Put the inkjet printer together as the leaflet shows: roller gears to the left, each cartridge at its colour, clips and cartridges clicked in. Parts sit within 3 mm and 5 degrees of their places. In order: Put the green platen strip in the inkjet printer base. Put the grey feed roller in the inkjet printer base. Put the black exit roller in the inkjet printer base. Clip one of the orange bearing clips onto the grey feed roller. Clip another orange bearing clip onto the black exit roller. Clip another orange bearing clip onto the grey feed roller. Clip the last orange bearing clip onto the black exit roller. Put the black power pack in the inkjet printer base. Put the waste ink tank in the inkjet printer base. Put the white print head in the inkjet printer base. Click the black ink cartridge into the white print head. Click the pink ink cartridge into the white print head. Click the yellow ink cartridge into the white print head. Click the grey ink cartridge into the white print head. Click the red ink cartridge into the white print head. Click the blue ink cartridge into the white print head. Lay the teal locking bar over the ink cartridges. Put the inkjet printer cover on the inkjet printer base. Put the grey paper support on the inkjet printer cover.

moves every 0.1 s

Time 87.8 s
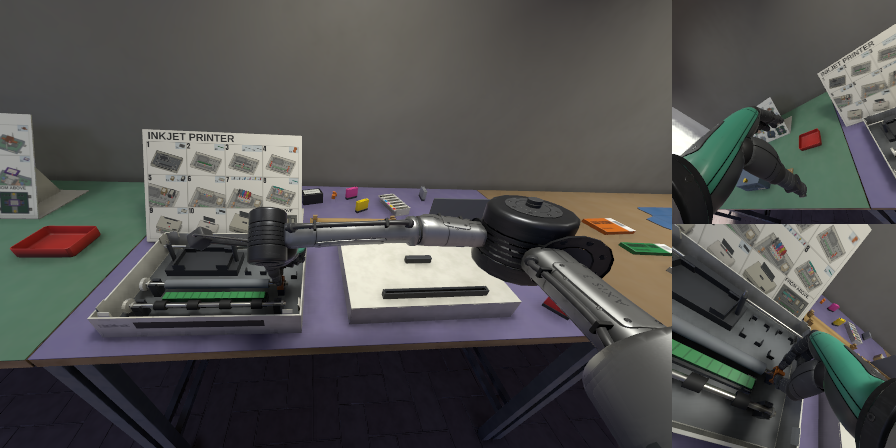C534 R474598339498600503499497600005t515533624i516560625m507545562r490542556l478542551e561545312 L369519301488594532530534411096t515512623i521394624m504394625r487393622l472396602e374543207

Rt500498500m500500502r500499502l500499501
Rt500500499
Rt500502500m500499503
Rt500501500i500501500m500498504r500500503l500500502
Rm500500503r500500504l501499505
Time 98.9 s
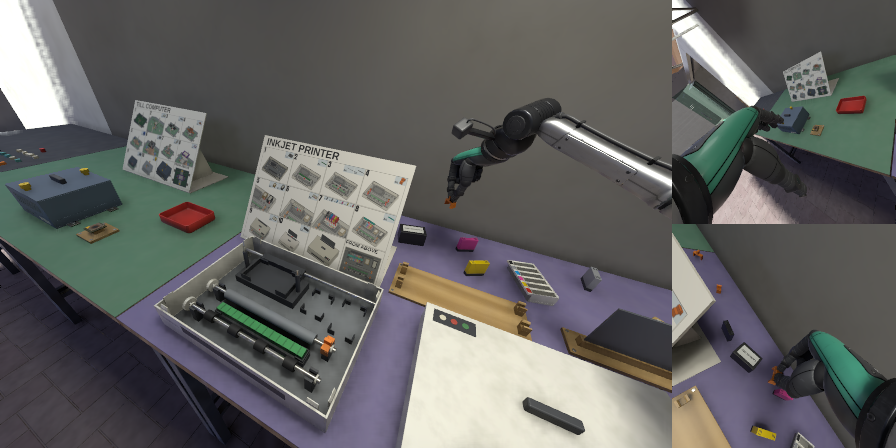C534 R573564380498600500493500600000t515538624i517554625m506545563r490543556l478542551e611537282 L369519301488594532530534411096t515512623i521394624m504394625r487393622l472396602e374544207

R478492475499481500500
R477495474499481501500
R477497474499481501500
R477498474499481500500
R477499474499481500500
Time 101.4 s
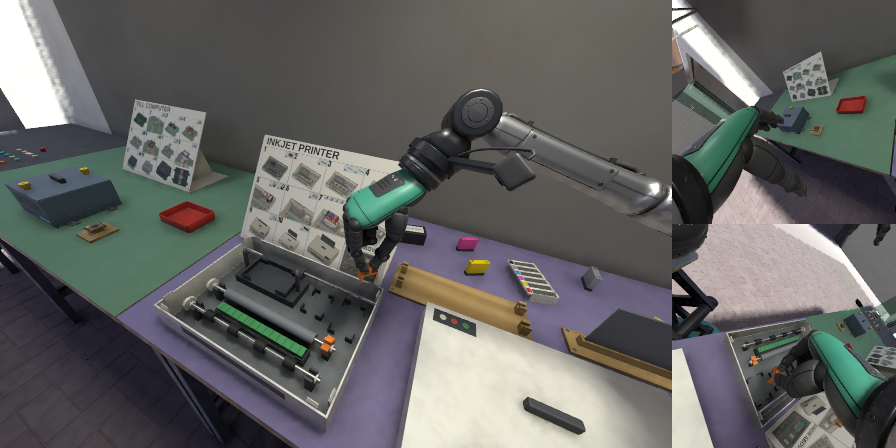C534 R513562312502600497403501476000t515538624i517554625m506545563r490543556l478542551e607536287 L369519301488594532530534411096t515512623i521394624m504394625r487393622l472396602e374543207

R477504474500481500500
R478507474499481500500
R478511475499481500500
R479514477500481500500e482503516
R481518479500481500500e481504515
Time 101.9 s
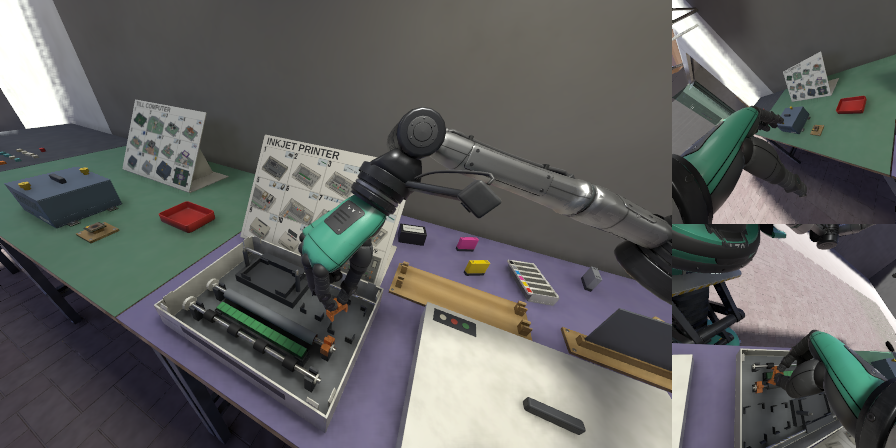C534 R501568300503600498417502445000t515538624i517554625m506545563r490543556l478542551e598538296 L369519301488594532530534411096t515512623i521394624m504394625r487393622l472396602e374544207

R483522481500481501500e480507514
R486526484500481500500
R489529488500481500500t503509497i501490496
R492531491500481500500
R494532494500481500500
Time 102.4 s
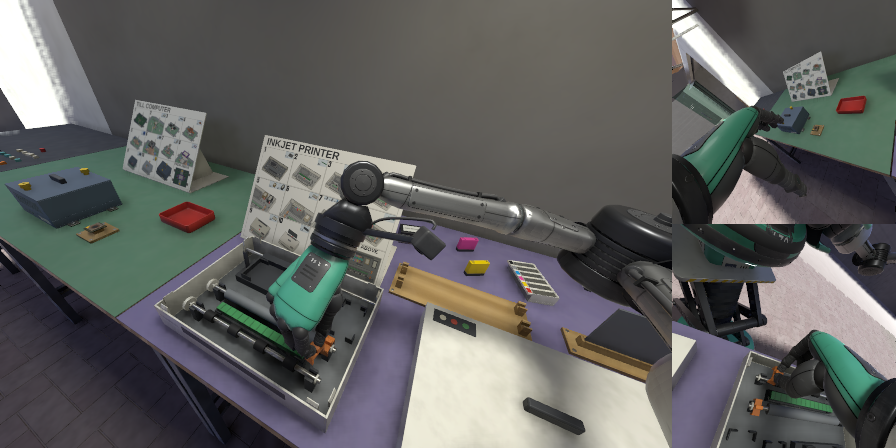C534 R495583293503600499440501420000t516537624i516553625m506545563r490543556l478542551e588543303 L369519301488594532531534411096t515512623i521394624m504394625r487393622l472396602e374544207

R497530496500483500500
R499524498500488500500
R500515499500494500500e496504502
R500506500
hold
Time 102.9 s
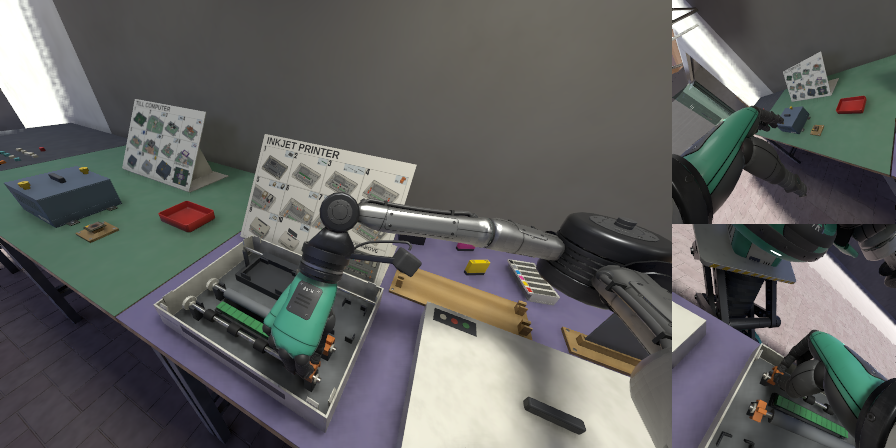C534 R495592292504600500453501412000t516537624i516553625m506545563r490543556l478542551e583547305 L369519301488594532530534411096t515512623i521394624m504394625r487393622l472396602e374543207

hold
hold
R500500500498499501500
R500501502494497502500
R499503503494497502500
R500504502496499501500
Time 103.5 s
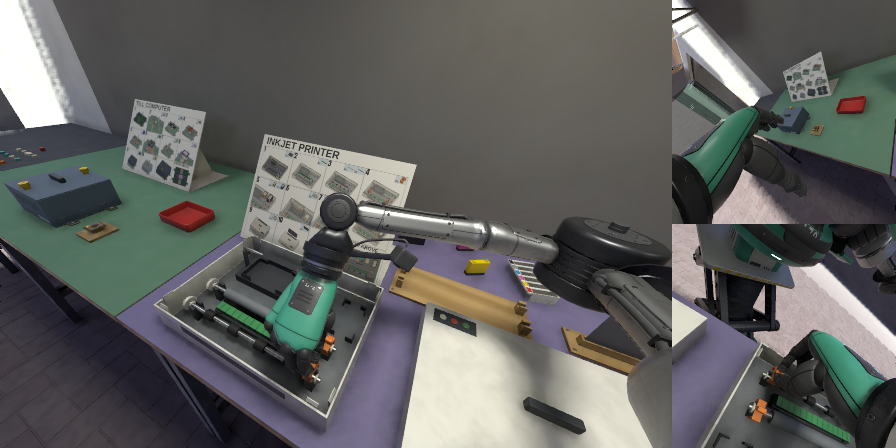C534 R494593293501600493455495411000t516537624i516553625m506545563r490543556l478542551e583549305 L369519301488594532530534411096t515512623i521394624m504394625r487393622l472396602e374543207

R500505500499500500500
R500505500
R500505499
R500505499t501510497i502490496
R500505500
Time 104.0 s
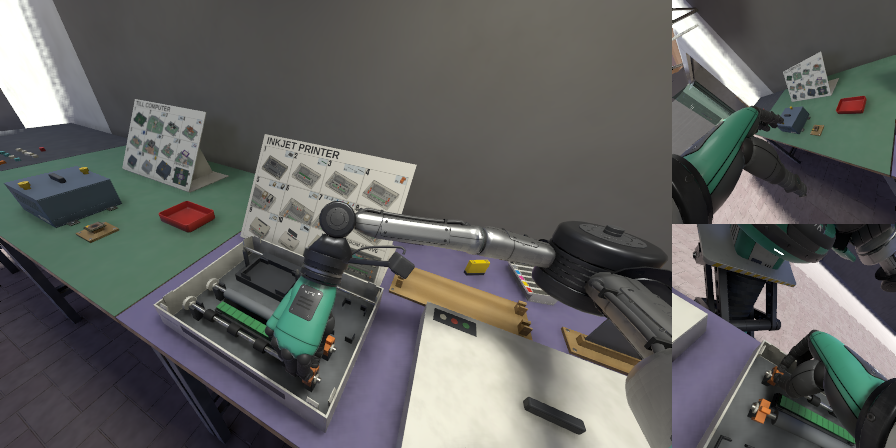C534 R494596292501600493455494411000t516537624i516553625m506545563r490543556l478542551e583550305 L369519301488594532530534411096t515512623i521394624m504394625r487393622l472396602e374543207

R500503500
hold
hold
R500502500500501500500
R501505500
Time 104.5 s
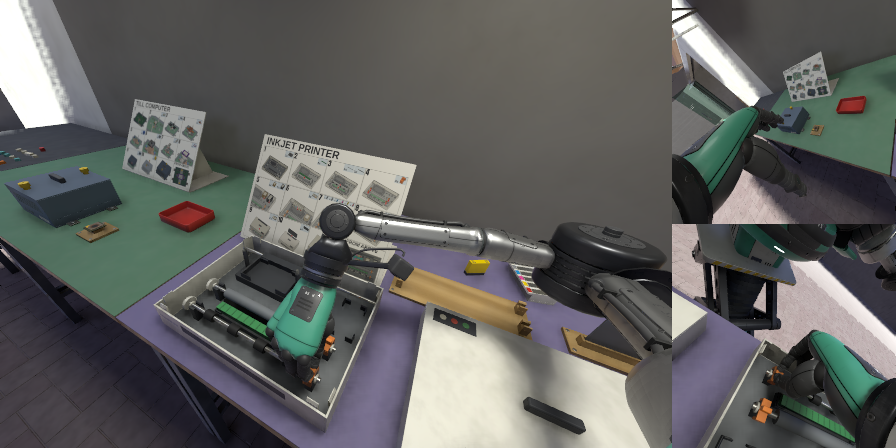C534 R494597293501600493454494411000t516537624i517553625m506545563r490543556l478542551e583550305 L369519301488594532530534411096t515512623i521394624m504394625r487393622l472396602e374543207

R501507500500502500500
R501509500
R501511501499501499500
R500513501
hold
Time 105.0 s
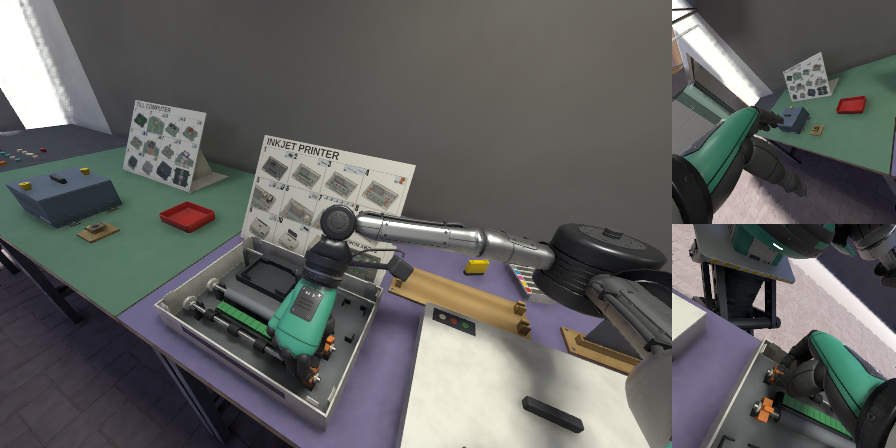C534 R494598293502600493453495412000t516537624i517553625m506545563r490543556l478542551e583551305 L369519301488594532530534411096t515512623i521394624m504394625r487393622l472396602e374544208

hold
R500506500500499500500
R500500499500497501500t500508497i501493497
R500499499t500502499i500497499
Rt500499500i500500499
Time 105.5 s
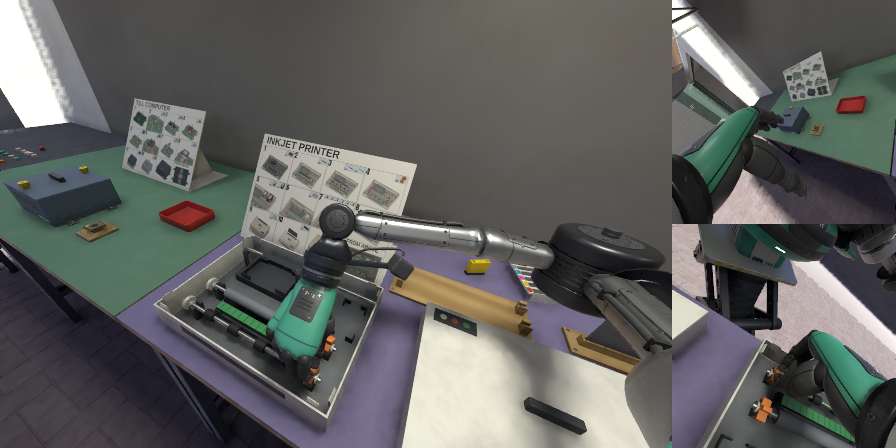C534 R495597293502600493455495411000t516537624i517554625m506545563r490543556l478542551e583551305 L369519301488594531530534411096t515512623i521394624m504394625r487393622l472396602e374543207

Rt500499500i500501500
Rt500498500i500502500
Rt500498500
Rt500498500
hold
Rt500498501
Rt500498501
hold
Rt501495500i500503500
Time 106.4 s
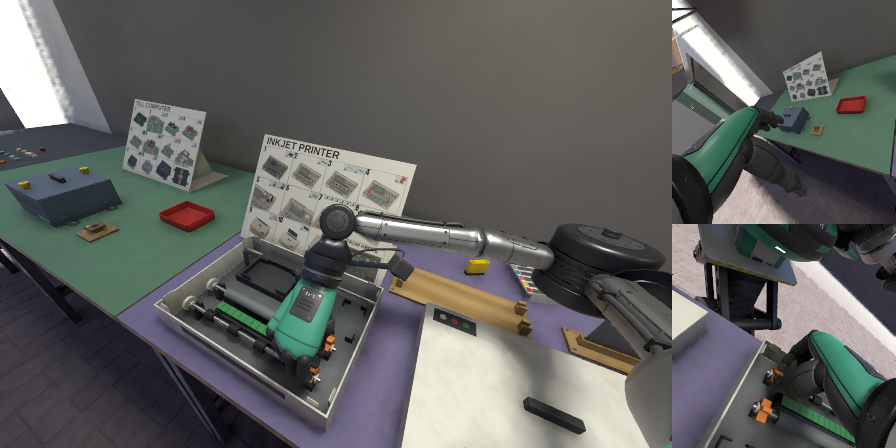C534 R494597293501600493455494411001t516535624i517556625m506545563r490543556l478542551e583551305 L369519301488594532530534411096t515512623i521394624m504394625r487393622l472396602e374543207

Rt501494500
hold
Rt499498500i499503500m500499503r500499502l500499501
Rt499501500i499503500r500499504l500499503
Rm500499507r500497505l500499503
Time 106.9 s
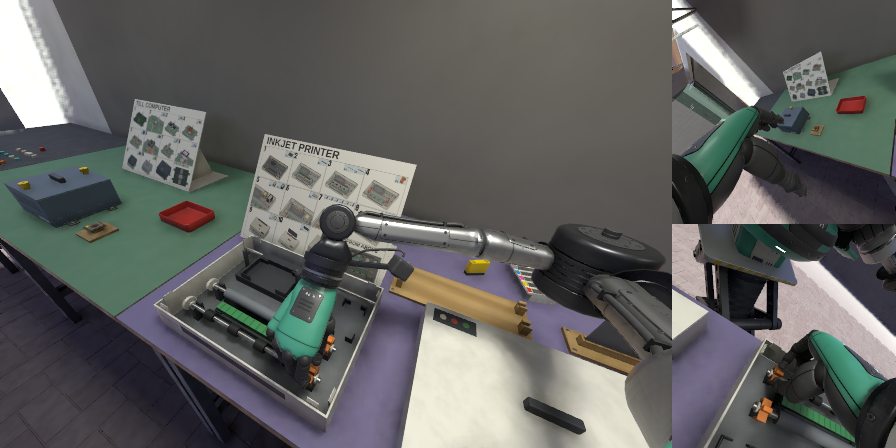C534 R494598293501600493455494411008t516530624i516560625m506544565r490542558l478541552e583551305 L369519301488594532530534411096t515512623i521394624m504394625r487393622l472396602e374543207

Rt499501501i499502501m500500504r500499506l501499505
Rm500500503l500499503
Rm500500502r500500504l500500503
R500497500m500500502l500500502
R500488500m500500502r500500502
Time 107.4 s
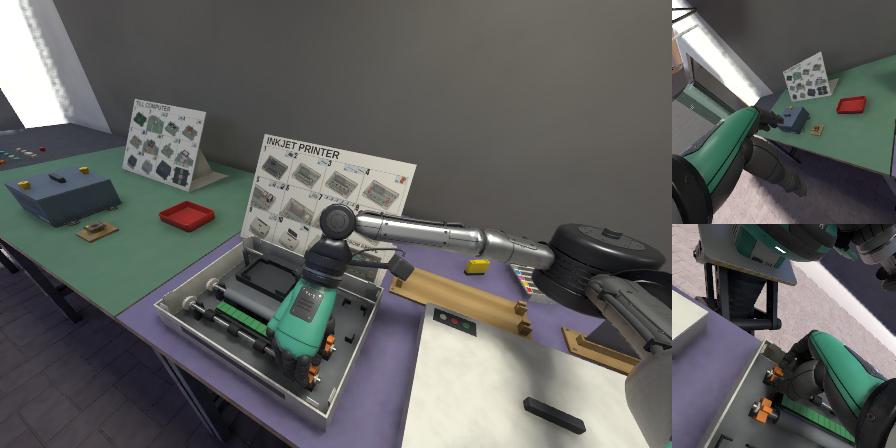C534 R494597293501600493455494411008t515531625i515563626m506544571r490540565l478540558e583551305 L369519301488594532530534411096t515512623i521394624m504394625r487393622l472396602e374543207

R501478500500501500500m500500502e502490500
R507470504500508501500m500500502l501500501e514486495
R515466509500515502500t500499500i500501500m500500502
R525468513500519502500m500500502
R530472516500520502500l500499501
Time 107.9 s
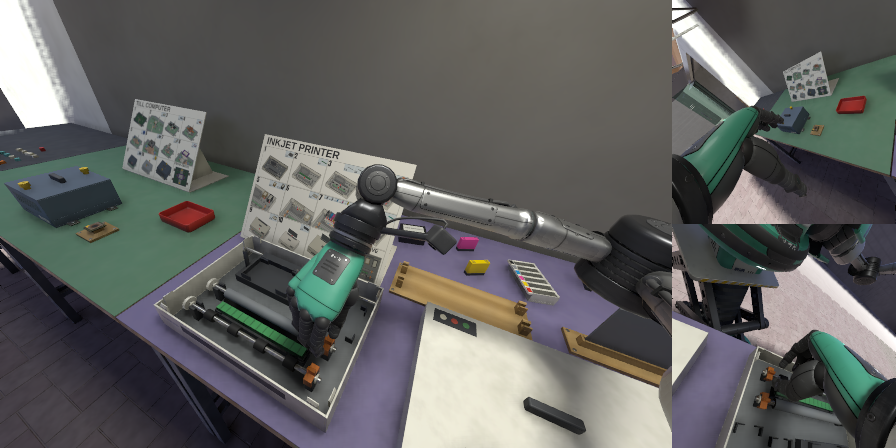C534 R502582297498600494438494422009t515530625i515563626m507544573r490540566l479540559e592545300 L369519301488594532530534411096t515512623i521394624m504394625r487393622l472396602e374543207

R533477518500520502500
R534480519500519502500
R535481520501519502500
R535483520501519502500
R535484520501519502500
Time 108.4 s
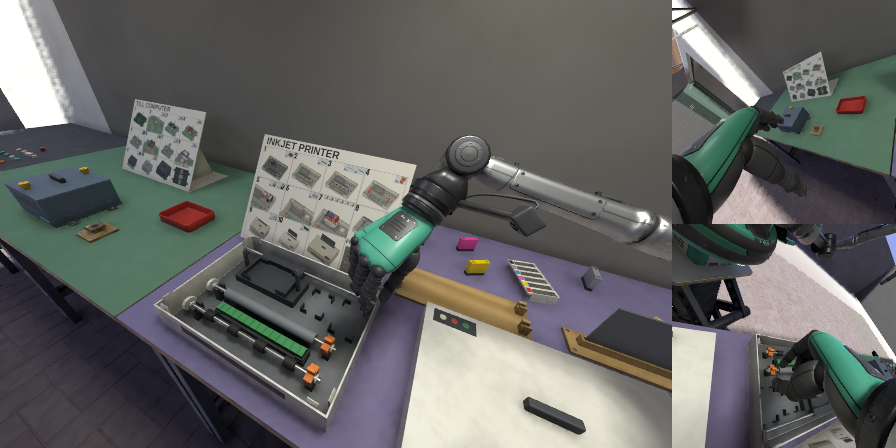C534 R519572307491600497415491448009t515530625i515564626m507544574r490540566l479539560e610540284 L369519301488594532530534411096t515512623i521394624m504394625r487393622l472396602e374543207

R535484519501520502500
R536484519501520502500
R536484520502519501500
R535485520502519501500
R535485520502519501500
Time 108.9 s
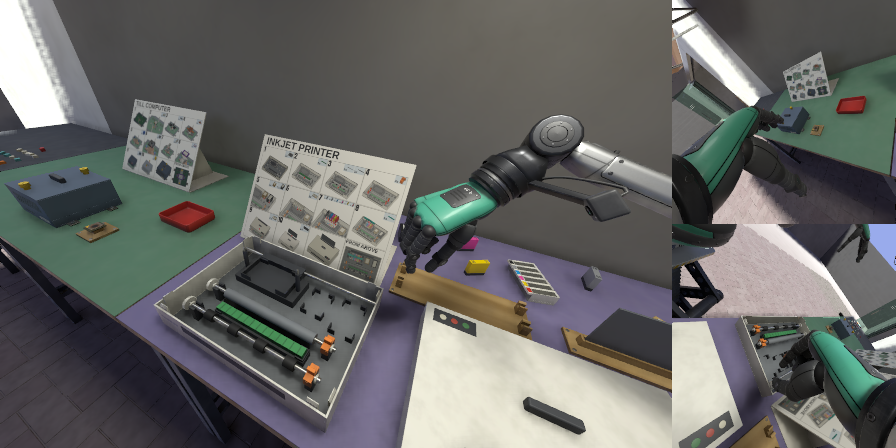C534 R537565318488599504402489481009t515530625i515564626m507544574r490540566l479539560e620537266 L369519301488594532530534411096t515512623i521394624m504394625r487393622l472396602e374543207

R535485520502519501500
R535484520502520501500
R535484519502520501500e506501479
R535484519502519501500
R535484520503519501500
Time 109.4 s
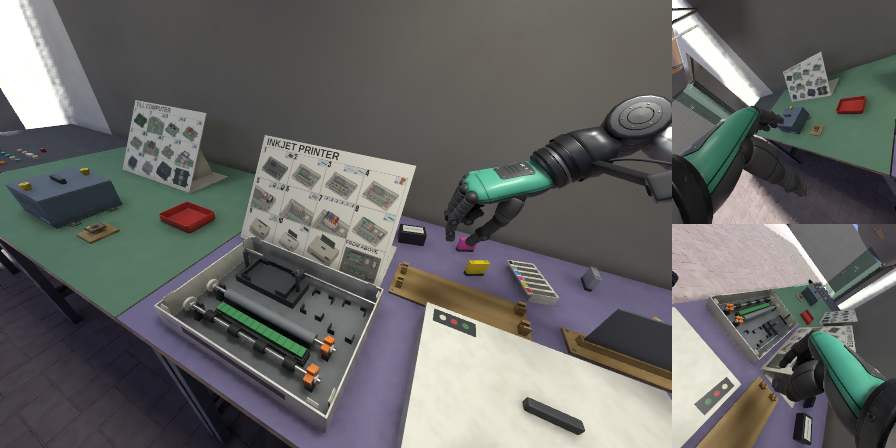C534 R555557328488599511402487515009t515530625i515564626m507544574r490540566l479539560e624537254 L369519301488594532530534411096t515512623i521394624m504394625r487393622l472396602e374544207

R535485520503519500500
R535485519503519500500
R535484520503520500500
R535484520502520500500
R534484520502519499500
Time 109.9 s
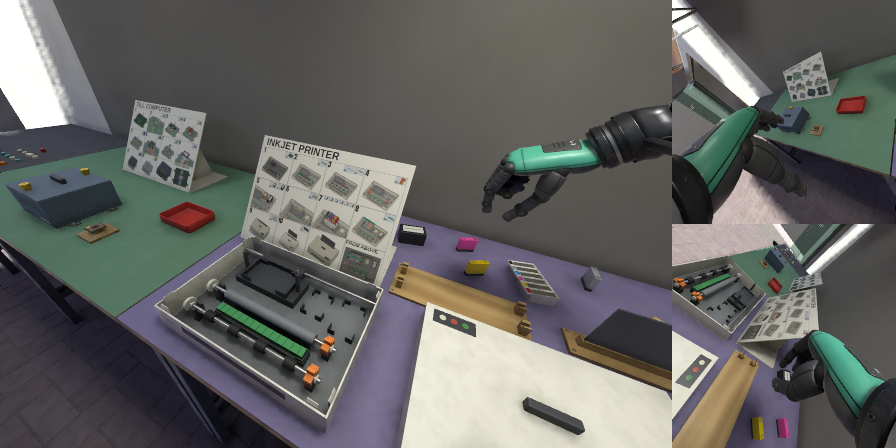C534 R574550339493598518413485547009t515530625i515564626m507544574r490540566l479539560e625536249 L369519301488594532530534411096t515512623i521394624m504394625r487393622l472396602e374544207

R534485520503519499500
R534485520503520499500
R534484519503520499500
R534484519503520499500
R534484520503519499500
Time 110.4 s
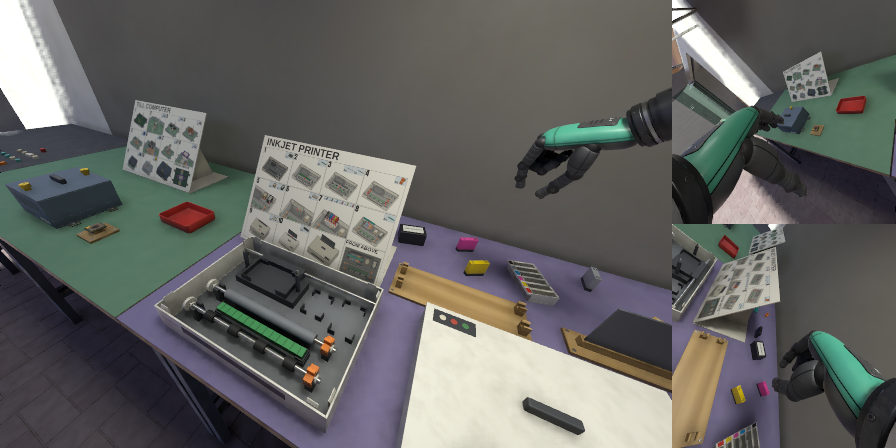C534 R592542350502597524435483574009t515530625i515564626m507544574r490540566l479539560e625534249 L369519301488594532530534411096t515512623i521394624m504394625r487393622l472396602e374544207

R534485520503519498500
R533485520502519498500
R533485520502520498500
R533484521502520498500
R532484520502519498500
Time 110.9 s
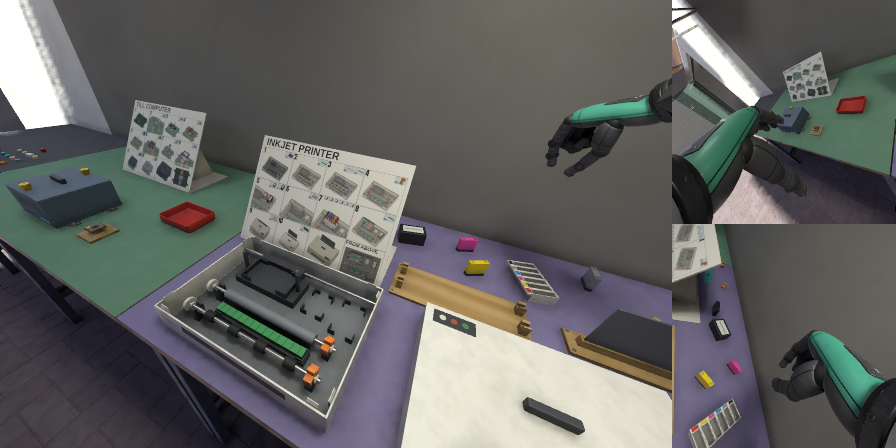C534 R610535360513596524464482591009t515530625i515564626m507544574r490540566l479539560e623533255 L369519301488594532530534411096t515512623i521394624m504394625r487393622l472396602e374544207

R526487516502515498500
R518491512502511498500
R509495506
R503498502500502499500
hold
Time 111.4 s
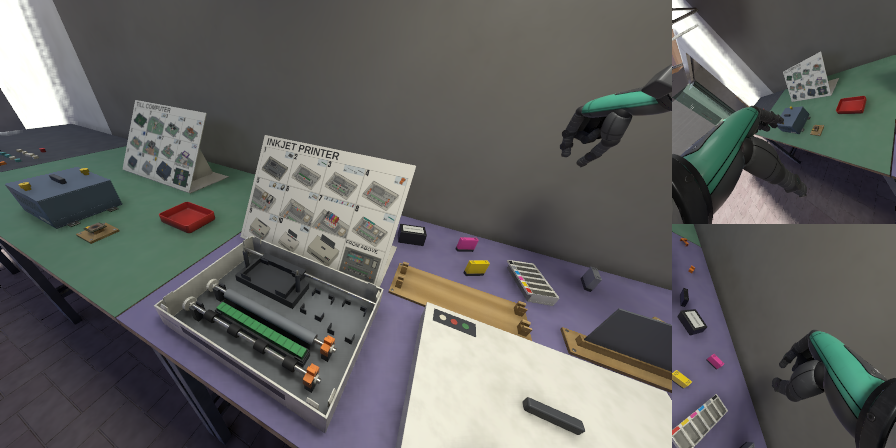C534 R617532364518596523476481595009t515530625i515564626m507544574r490540566l479539560e622534260 L369519301488594532530534411096t515512623i521394624m504394625r487393622l472396602e374544207

hold
hold
B504501506
B510502516
B518503527
B524505537
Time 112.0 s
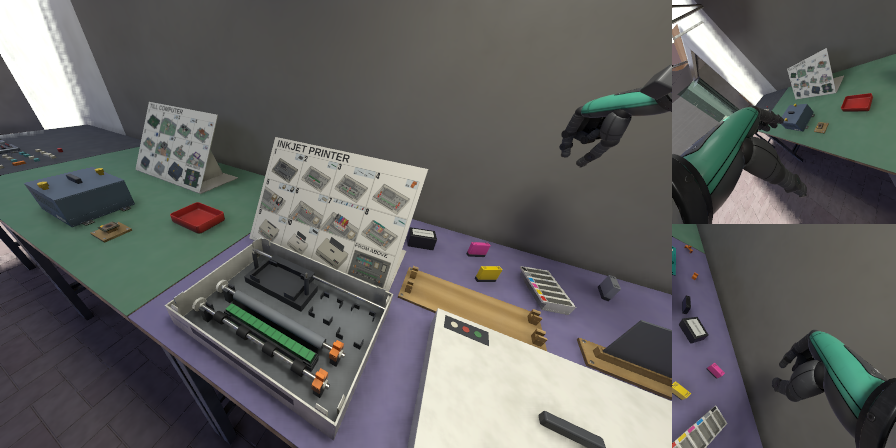C534 R617532364518596524476481595009t515530625i515564626m507544574r490540566l479539560e621534261 L369519301488594532530534411096t515512623i521394624m504394625r487393622l472396602e374544208

B530507547
B535509555
B539509561
B540510564
B541510566
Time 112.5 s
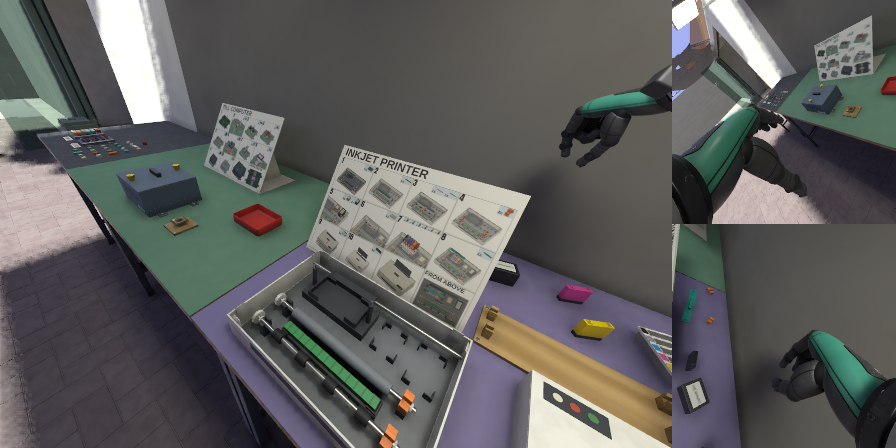C534 R617532364518596523476481595009t515530625i515564626m507544574r490540566l479539560e622534260 L369519301488594532530534411096t515512623i521394624m504394625r487393622l472396602e374544207

B541510565
B540510562
B536509557
B532507550
B526506541
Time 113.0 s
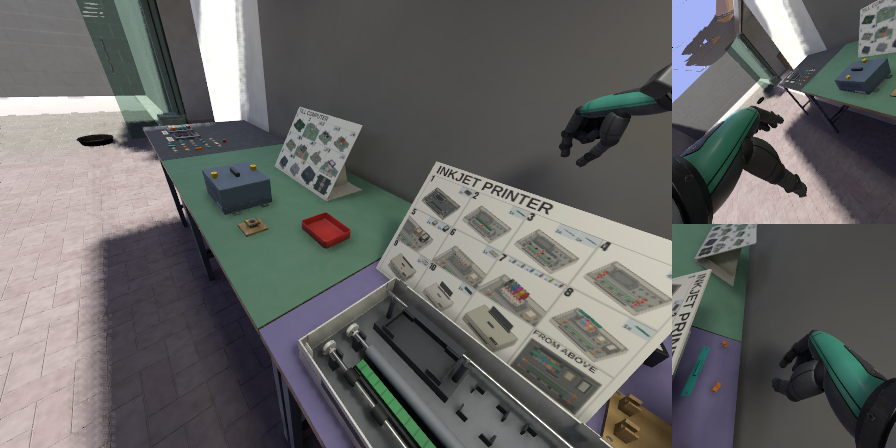C534 R617532364518596523476482595009t515530625i515564626m507544574r490540566l479539560e622534260 L369519301488594531531534411096t515512623i521394624m504394625r487393622l472396602e375543207

B520504530
B512502519
hold
hold
hold
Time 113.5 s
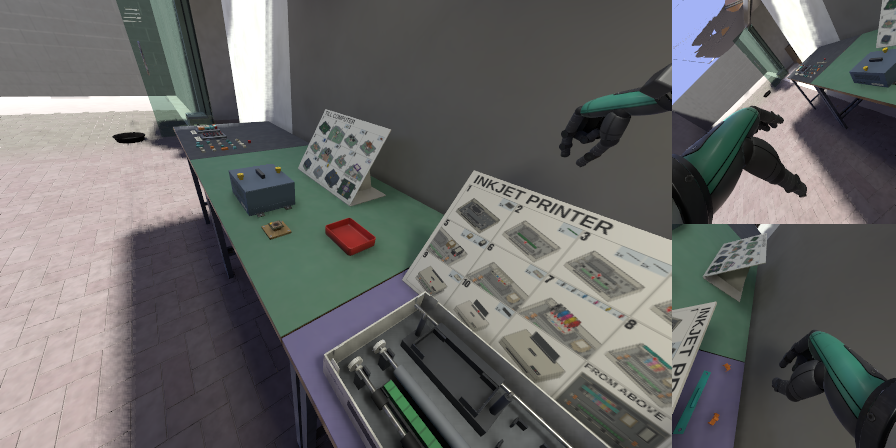C534 R617532364518596523476481595009t515530625i515564626m507544574r490540566l479539560e622534260 L369519301488594532530534411096t515512623i521394624m504394625r487393622l472396602e374544207

hold
hold
hold
hold
hold
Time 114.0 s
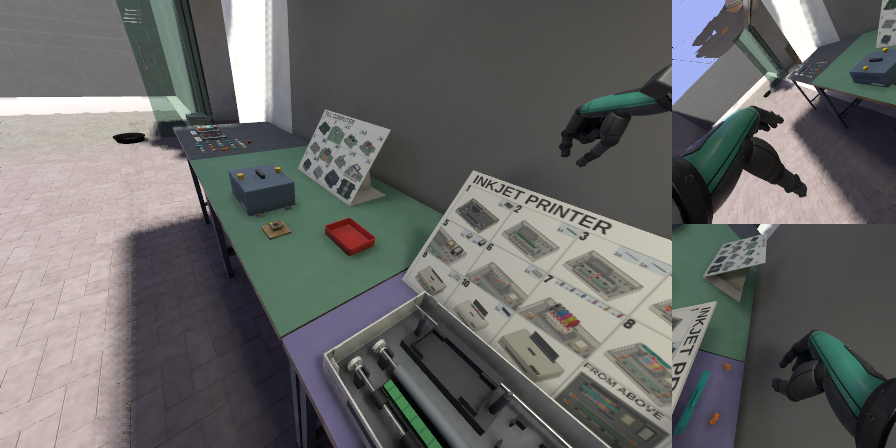C534 R617532364518596523476481595009t515530625i515564626m507544574r490540566l479539560e622534260 L369519301488594531531534411096t515512623i521394624m504394625r487393622l472396602e374544207

hold
R500499500e501497495
Re501491492
Re501486490
R501500499e500482490
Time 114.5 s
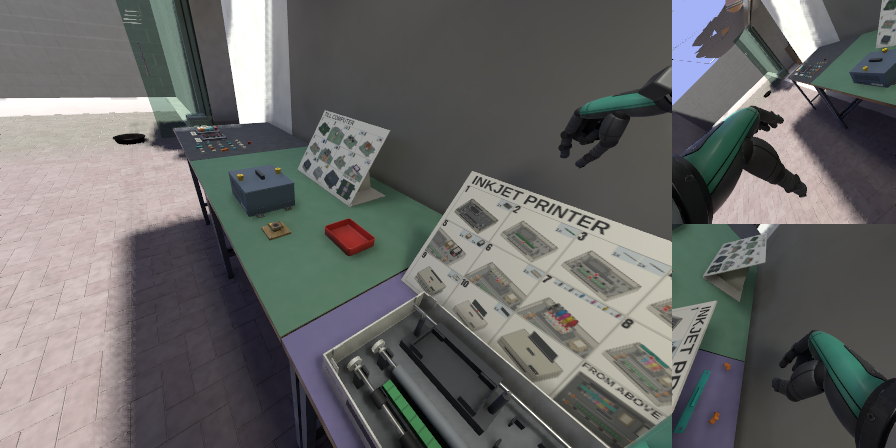C534 R617532364518596523476481595009t515530625i515564626m507544574r490540566l479539560e622531258 L369519301488594532530534411096t515512623i521394624m504394625r487393622l472396602e374544207

Re500479487
Re498473486
Re496469485
Re493467486
Re491465486
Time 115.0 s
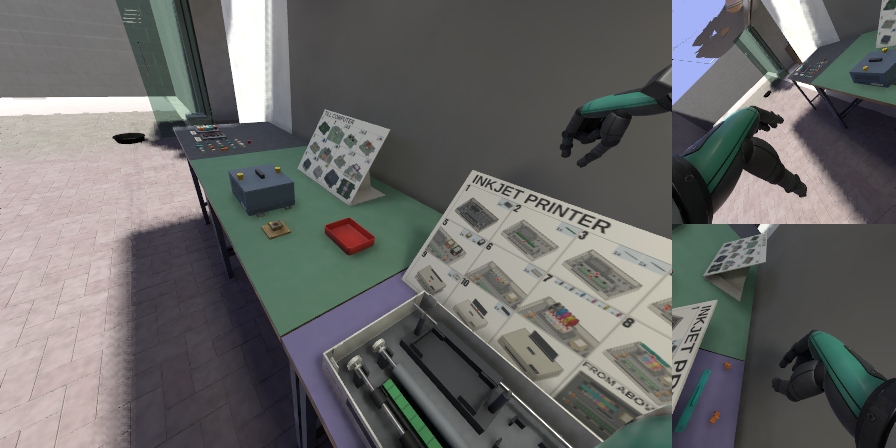C534 R617532364518596523475482595009t515530625i515564626m507544574r490540566l479539560e621517252 L369519301488594532530534411096t515512623i521394624m504394625r487393622l472396602e374543207

Re488465488
Re485466491
Re483468493
R501498500e482469495
Re482471497
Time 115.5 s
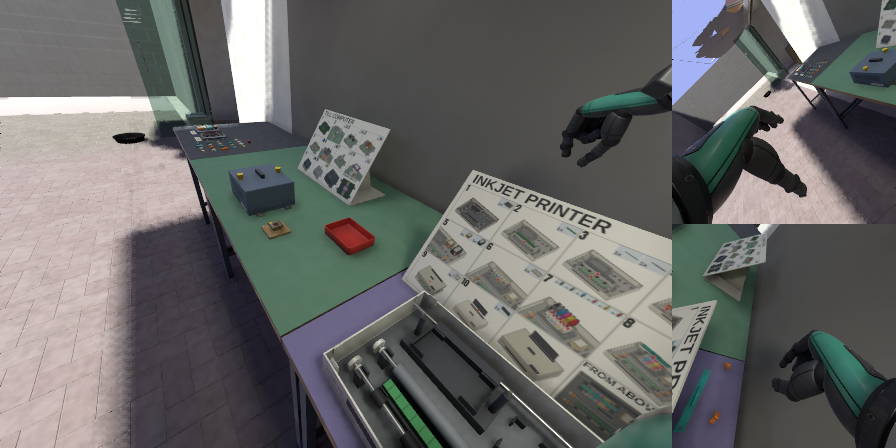C534 R617532364518596523476482595009t515530625i515564626m507544574r490540566l479539560e613499247 L369519301488594532530534411096t515512623i521394624m504394625r487393622l472396602e374543207

R501498499e481474499
Re480476501
Re480479502
hold
hold
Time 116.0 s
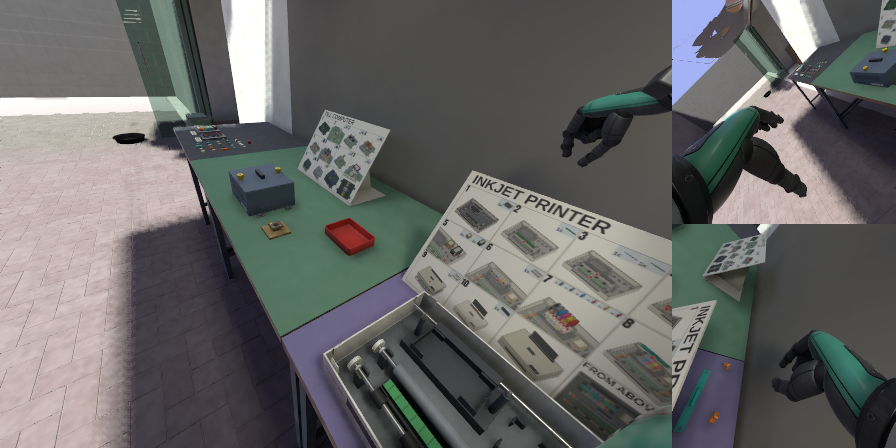C534 R617532364518596523476481595009t515530625i515564626m507544574r490540566l479539560e603488248 L369519301488594532531534411096t515512623i521394624m504394625r487393622l472396602e374544207

hold
R504500500
R522506499499500501500
R540514497498501502500e527532504
R544527497495502504500e531542507
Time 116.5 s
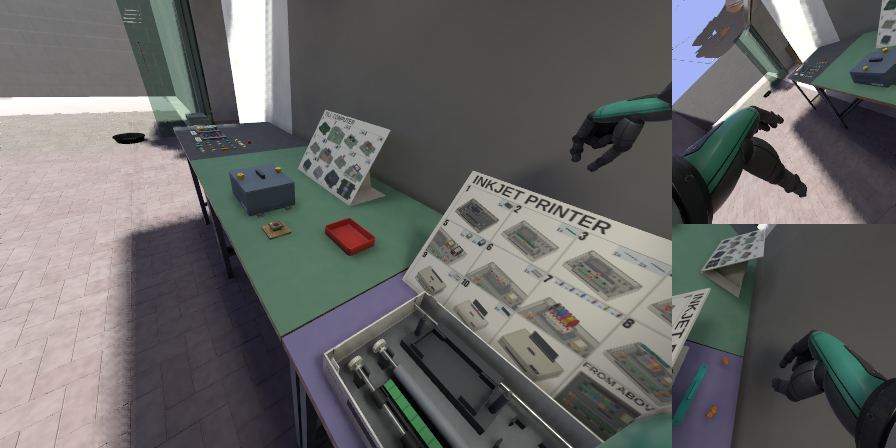C534 R625535364517596522476482596009t515530625i515564626m507544574r490540566l479539560e609494249 L369519301488594532531534411096t515512623i521394624m504394625r487393622l472396602e375544207

R534537497493502506500
R517544497489503508500
R502546497486504510500
R494549497485505511500
R494552496486505511500e503516518
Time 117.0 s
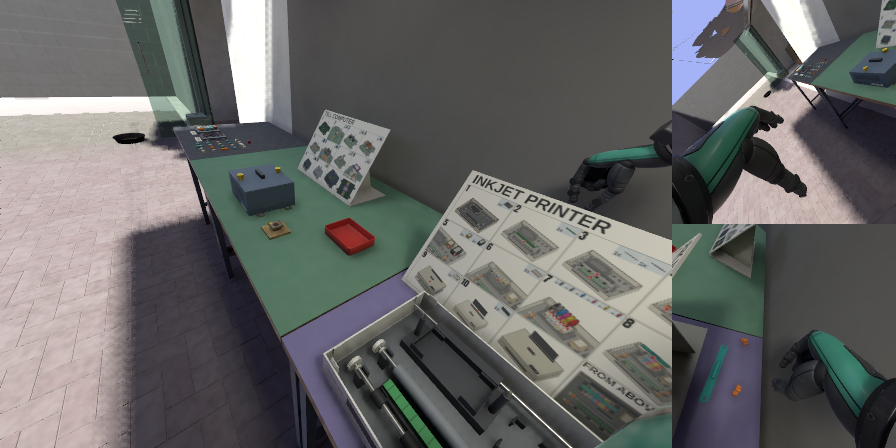C534 R632557361502600502484498599009t515530625i515564626m507544574r490540566l479539560e616507256 L369519301488594532531534411096t515512623i521394624m504394625r487393622l472396602e374544207

R497554496490504508500e504517515
R499555498493502506500e505521513
R502556498496501503500e506523510
R505553498498501502500e506524508
R505543499
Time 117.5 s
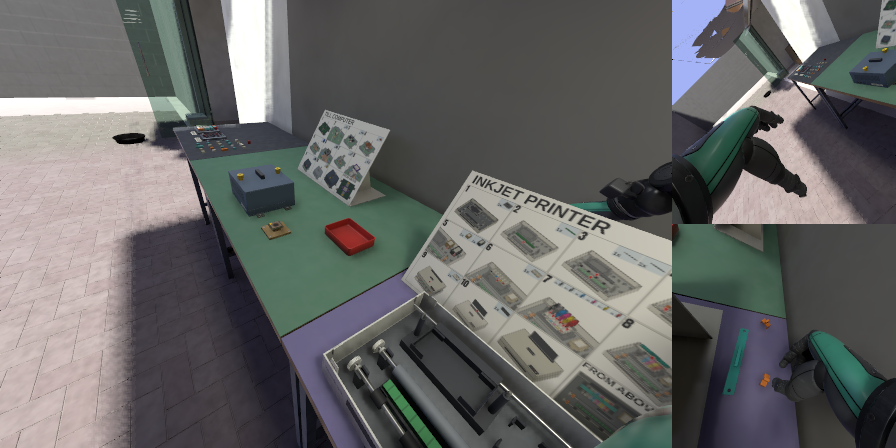C534 R632586360491599490487509599009t515530625i515564626m507544574r490540566l479539560e618518263 L369519301488594532530534411096t515512623i521394624m504394625r487393622l472396602e374544207

R505531500
R503515500500500499500
hold
hold
hold
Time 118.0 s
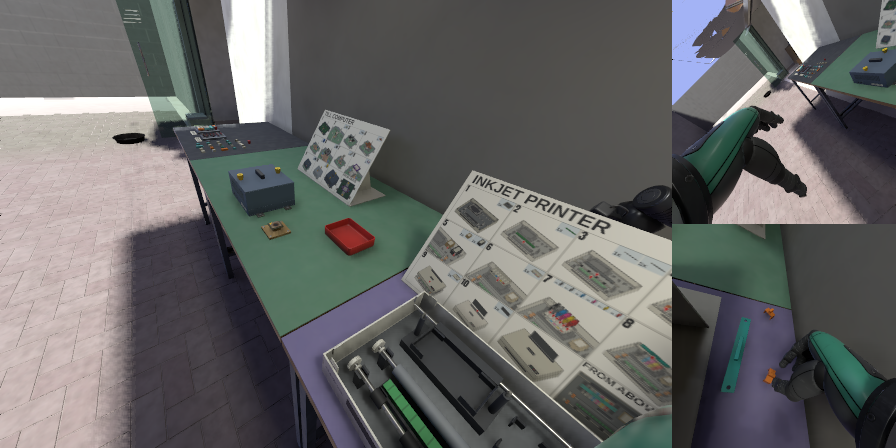C534 R633595359491599490488509599009t515530625i515564626m507544574r490540566l479539560e619522264 L369519301488594532530534411096t515512623i521394624m504394625r487393622l472396602e374544207

hold
hold
Re499498502
Re496492505
Re494488507
R501499500e493488507
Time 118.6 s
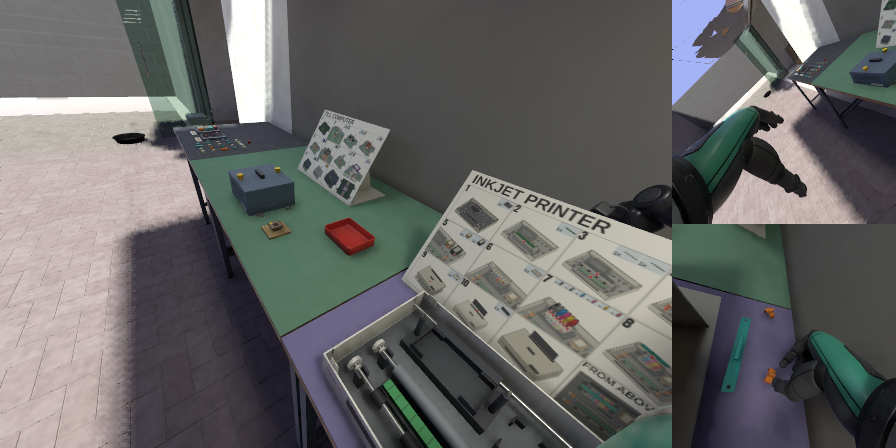C534 R633595359492599489488509599009t515530625i515564626m507544574r490540566l479539560e617519265 L369519301488594532530534411096t515512623i521394624m504394625r487393622l472396602e374544207

Re493489507
Re494492506
R500498500
hold
hold
